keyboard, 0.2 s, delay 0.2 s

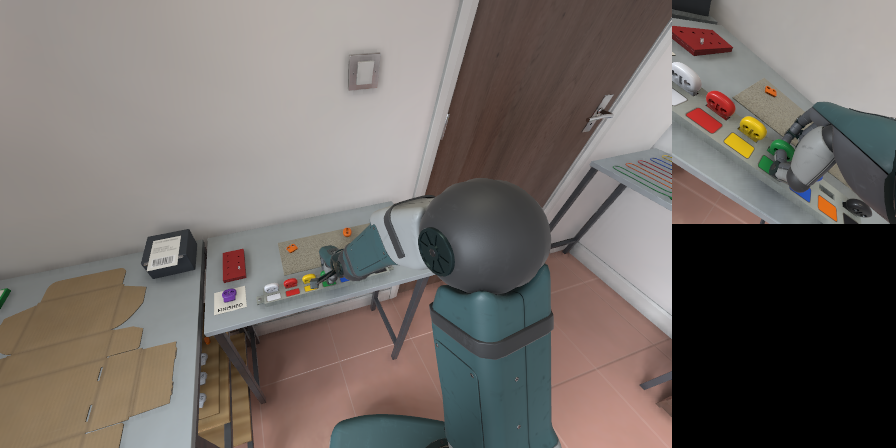R -27 657 473, -10 99 4, -29 -7 96, 2, tips 18 34 106, 19 57 108, 7 45 62. Base. Head 7 44. Camera 683, 0 69 72, 100 0 0

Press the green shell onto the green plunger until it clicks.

> a2 r16 w1 q1 z20 thumb -2 -9 -1 index -1 13 -1 middle 0 -1 5
